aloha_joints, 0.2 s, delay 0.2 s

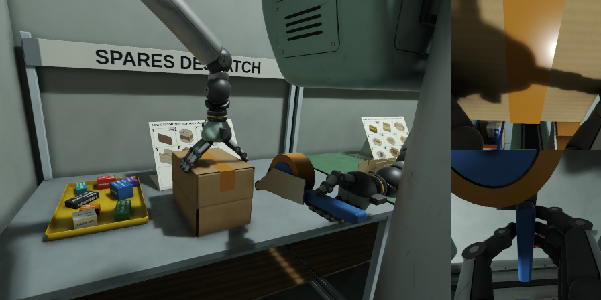R joints 29 64 -121 118 20 34 -169, 129 -46 1019, 6 100 -4, 3 -4 -100, 16, tips 0 -18 145, 23 17 147, 0 15 146, -23 14 146. L joints 101 10 -128 104 -52 2 -92, 454 45 1002, 0 -1 -100, -5 -100 1, 126, tips 0 102 125, 23 -101 130, 0 -101 130, -23 -100 130. Torso joints 922. Base. Camera -194 367 1247, 85 -46 -25, -47 -88 3
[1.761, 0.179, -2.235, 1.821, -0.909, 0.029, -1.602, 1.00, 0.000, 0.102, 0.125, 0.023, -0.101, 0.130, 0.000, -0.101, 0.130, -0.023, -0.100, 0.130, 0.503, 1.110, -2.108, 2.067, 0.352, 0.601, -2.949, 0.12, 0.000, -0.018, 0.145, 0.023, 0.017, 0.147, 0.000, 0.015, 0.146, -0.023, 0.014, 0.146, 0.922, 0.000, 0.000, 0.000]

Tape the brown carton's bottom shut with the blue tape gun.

[1.756, 0.178, -2.237, 1.816, -0.908, 0.028, -1.599, 1.00, 0.000, 0.098, 0.129, 0.023, -0.097, 0.133, 0.000, -0.100, 0.130, -0.023, -0.099, 0.132, 0.518, 1.176, -2.116, 2.083, 0.330, 0.658, -2.945, 0.01, 0.000, 0.010, 0.131, 0.023, -0.005, 0.137, 0.000, -0.003, 0.139, -0.023, 0.003, 0.142, 0.922, 0.000, 0.000, 0.000]
